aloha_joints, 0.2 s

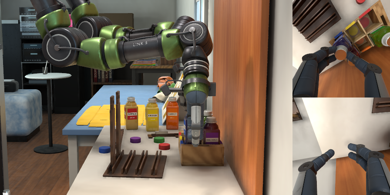R joints 13 19 81 -36 -92 -103, 568 -391 160, 1 7 -100, 7 100 7, 32, tips 0 -25 145, 12 24 147, -12 24 146. L joints -34 30 67 -34 -89 -102, 589 -57 177, -6 -7 -100, 69 71 -9, 20, tips 0 19 144, 12 -18 147, -12 -17 147. Torso joints 771. Base. Camera 475 -1487 425, -2 99 -15, 100 2 0
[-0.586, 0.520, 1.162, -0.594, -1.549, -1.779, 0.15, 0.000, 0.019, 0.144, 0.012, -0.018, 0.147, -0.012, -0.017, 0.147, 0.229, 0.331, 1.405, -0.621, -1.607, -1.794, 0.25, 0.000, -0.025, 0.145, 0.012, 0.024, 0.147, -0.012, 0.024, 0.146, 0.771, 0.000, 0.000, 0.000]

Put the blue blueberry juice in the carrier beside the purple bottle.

[-0.587, 0.517, 1.149, -0.594, -1.536, -1.769, 0.04, 0.000, -0.002, 0.135, 0.012, 0.001, 0.139, -0.012, 0.003, 0.138, 0.229, 0.330, 1.406, -0.621, -1.607, -1.794, 0.25, 0.000, -0.025, 0.145, 0.012, 0.023, 0.146, -0.012, 0.024, 0.146, 0.772, 0.000, 0.000, 0.000]
